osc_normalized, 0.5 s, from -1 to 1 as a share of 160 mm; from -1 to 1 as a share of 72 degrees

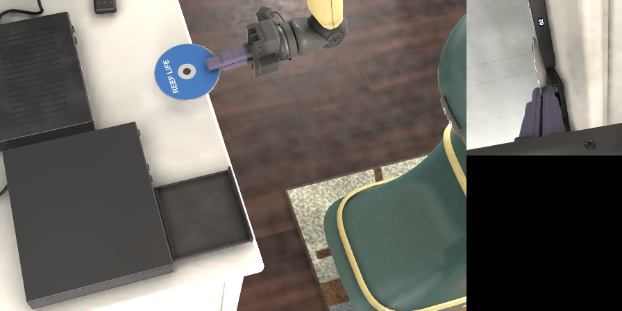R 470 -263 55, 99 6 -10, -10 -2 -99, 1. Camera 687 421 1096, -17 -42 -89, -96 28 5

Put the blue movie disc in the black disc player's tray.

[0.157, 0.489, 0.156, -0.072, 0.150, 0.209, 1.00]
